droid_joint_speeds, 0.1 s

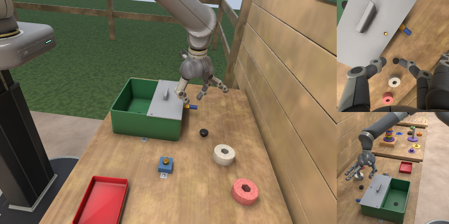R joints 17 56 29 78 -34 57 -36, 730 54 161, 5 16 -99, 84 53 13, 33, tips 0 -30 176, 30 122 159, 0 27 178, -30 125 157. Torso joints 884. Base. Camera 693 -637 565, -6 82 -58, 99 12 6

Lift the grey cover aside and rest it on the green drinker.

[0.31, -0.49, 0.23, 0.82, 0.48, -0.48, 0.93, 0.83, 0.000, 0.033, -0.010, 0.000, -0.019, 0.013, 0.000, -0.056, -0.025, 0.000, -0.016, 0.012, -0.003, 0.000, 0.000, 0.00]
